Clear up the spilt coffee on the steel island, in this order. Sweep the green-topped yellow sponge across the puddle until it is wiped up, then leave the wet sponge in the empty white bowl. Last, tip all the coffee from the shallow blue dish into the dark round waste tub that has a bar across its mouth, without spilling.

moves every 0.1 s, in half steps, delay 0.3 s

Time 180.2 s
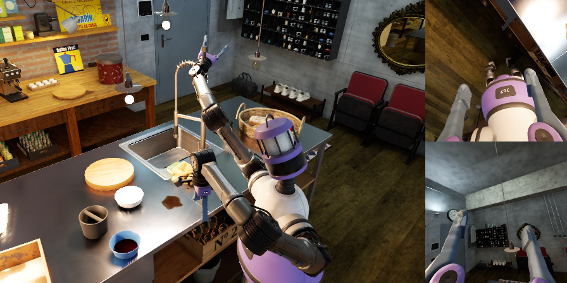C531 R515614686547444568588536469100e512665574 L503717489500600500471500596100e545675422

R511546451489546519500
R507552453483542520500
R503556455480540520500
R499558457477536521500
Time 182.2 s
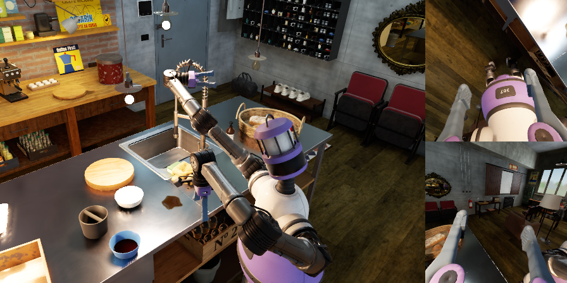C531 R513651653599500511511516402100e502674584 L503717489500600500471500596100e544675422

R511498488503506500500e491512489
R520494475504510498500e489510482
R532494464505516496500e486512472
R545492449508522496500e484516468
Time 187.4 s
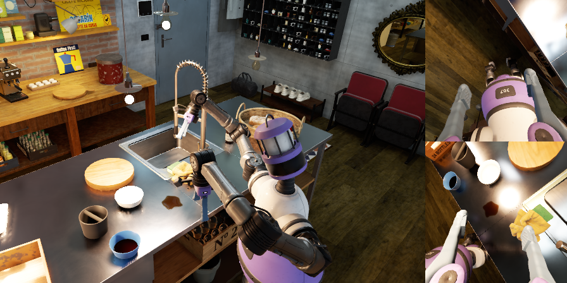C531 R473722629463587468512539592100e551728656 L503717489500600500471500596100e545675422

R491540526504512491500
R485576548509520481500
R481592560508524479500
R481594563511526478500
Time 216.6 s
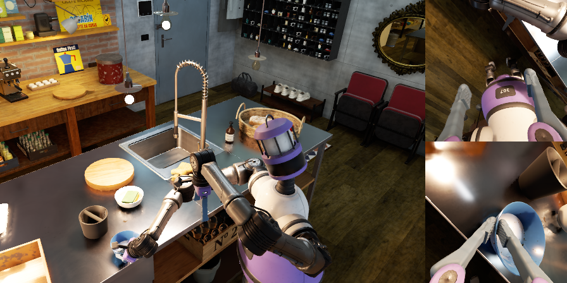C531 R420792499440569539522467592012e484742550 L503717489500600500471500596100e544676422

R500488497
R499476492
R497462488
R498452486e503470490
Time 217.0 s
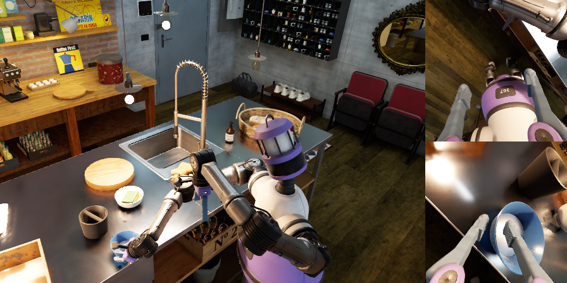C531 R420791499439569539522467592030e484741550 L503717489500600500471500596100e544676422

R497456488e503472490
R497468490e503482492
R499486494e502492497
hold
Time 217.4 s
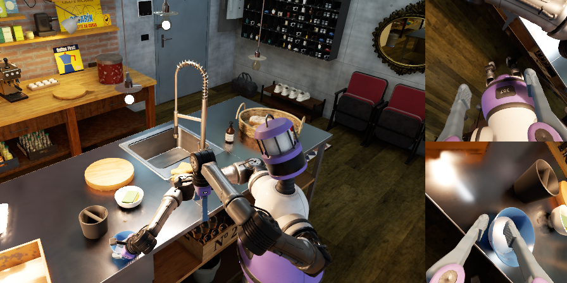C531 R419781496439569539522467592030e485736548 L503717489500600500471500596100e544675422

R500500500
hold
R500498500500500500540
R506488505500500500540
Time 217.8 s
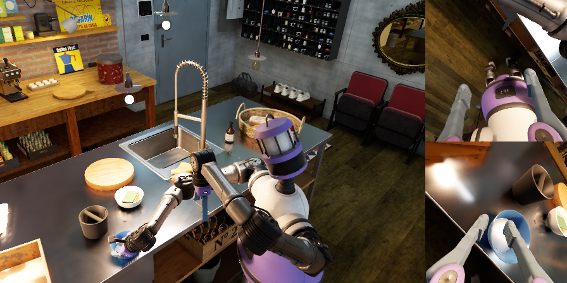C531 R419780495439569539522467592030e485735547 L503717489500600500471500596100e544675422

R513472509500500500540
R524450515500500500540
R531436518500500500530
R528444516
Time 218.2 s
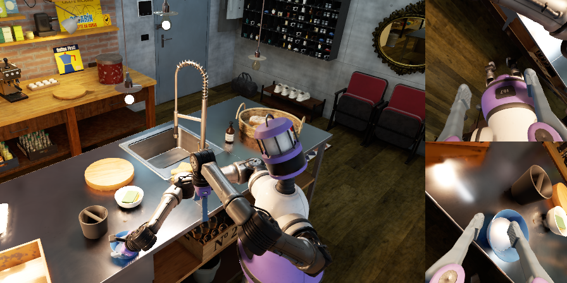C531 R420777496439569539522467592071e484734549 L503717489500600500471500596100e544675422

R519462511
R511482505
R503496502500500500500
R500500500
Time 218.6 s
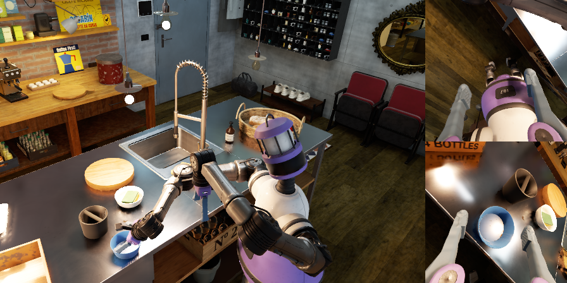C531 R426765499439569539522467592100e482728555 L503717489500600500471500596100e544675422

hold
hold
hold
hold
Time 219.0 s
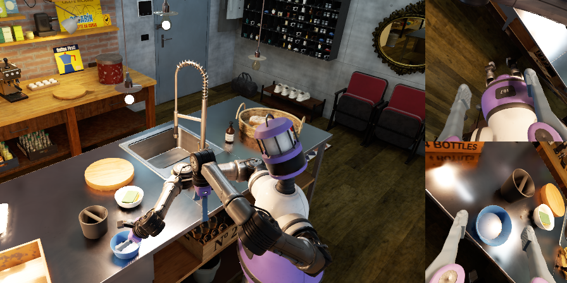C531 R427764500439569539522467592100e482728555 L503717489500600500471500596100e544675422

R497500500
hold
R500502500
hold
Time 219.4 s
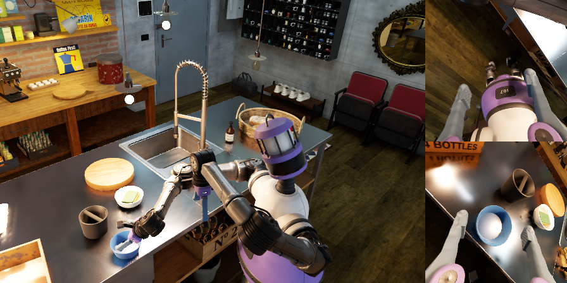C531 R426764500439569539522467592100e482728555 L503717489500600500471500596100e544675422

R500500500
hold
hold
hold
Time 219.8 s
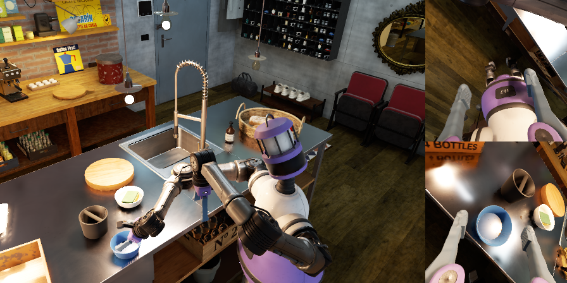C531 R426765500439569539522467592100e482728555 L503717489500600500471500596100e544675422

hold
hold
hold
hold
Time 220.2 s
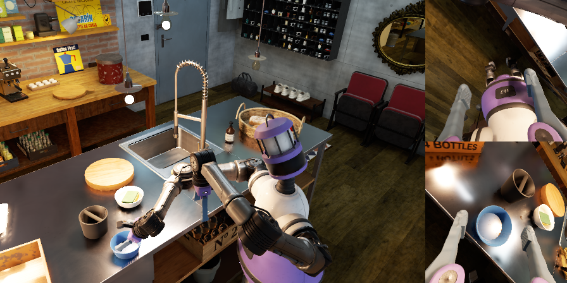C531 R426765500439569539522467592100e482728555 L503717489500600500471500596100e544675422

hold
hold
hold
hold
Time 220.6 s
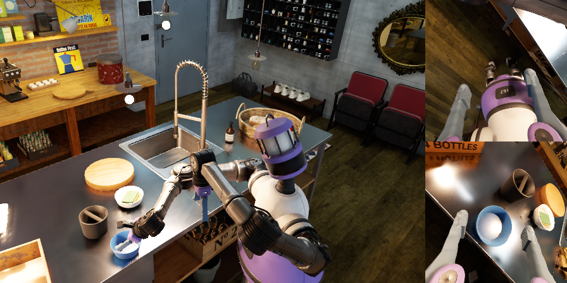C531 R426765500439569539522467592100e482728555 L503717489500600500471500596100e544675422

hold
hold
hold
hold
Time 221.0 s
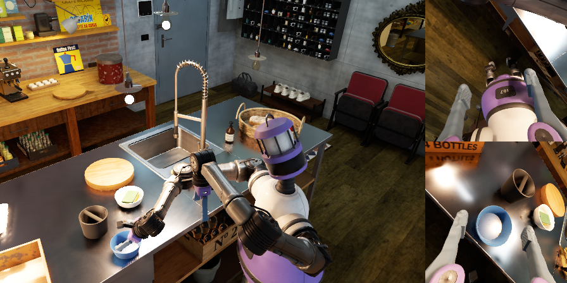C531 R426765500439569539522467592100e482728555 L503717489500600500471500596100e544675422

done
